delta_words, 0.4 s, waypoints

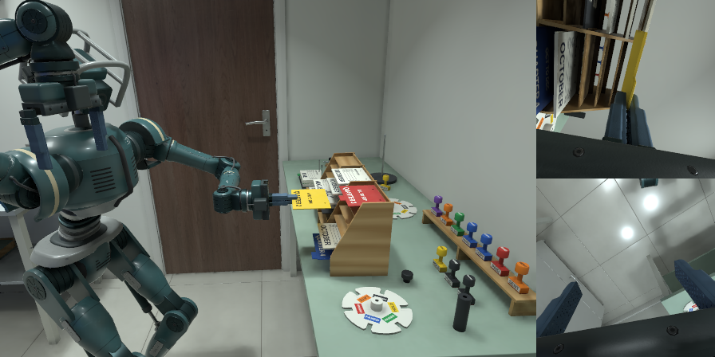R -345 147 590, 0 100 0, 33 0 94, 110. L 59 402 944, 100 -1 -4, -1 -100 1, 2. Base. Camera 594, -1 33 94, 100 4 0

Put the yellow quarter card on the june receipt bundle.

R right 0 L left 17 up 16 away 146 ccw 1 tipleft 1 close 2 B500500500
